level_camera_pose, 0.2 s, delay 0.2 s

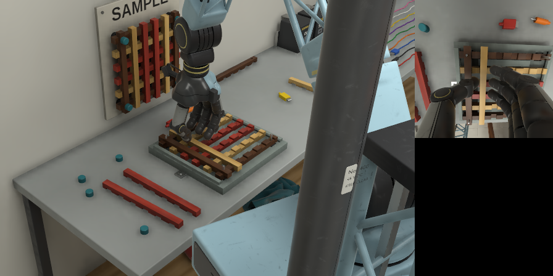R -16 763 1164, -3 99 10, 67 -6 74, 20, tips 0 -22 176, 30 21 178, 0 21 179, -30 20 178. Camera 1676, 1 56 83, 100 -2 0
R496691541497599510567494574020t500500500i500500500m500500500r500500500

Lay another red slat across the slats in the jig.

R489687532499600509566494575020
